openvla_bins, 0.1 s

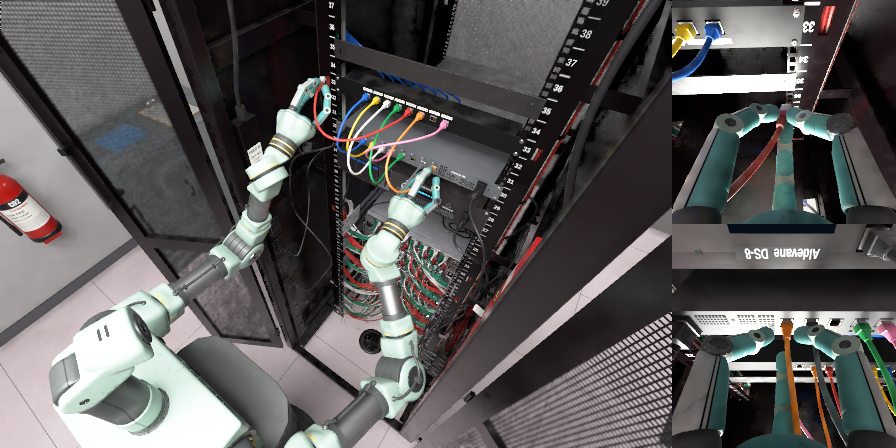R 233 -119 849, 55 -81 19, -81 -57 -11, 26, tips 0 -21 146, 18 10 147, -19 10 147. L -42 -321 789, 48 -87 11, -58 -22 78, 8, tips 0 11 145, 13 -7 147, -9 -4 146. Base. Camera 1965, -2 -64 -77

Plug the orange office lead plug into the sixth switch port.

130 126 130 119 123 132 46 128 128 128 128 128 128 128 128 128 128 128 128 128 128 128 19 128 128 128 128 128 128 128 128 128 128 128 128
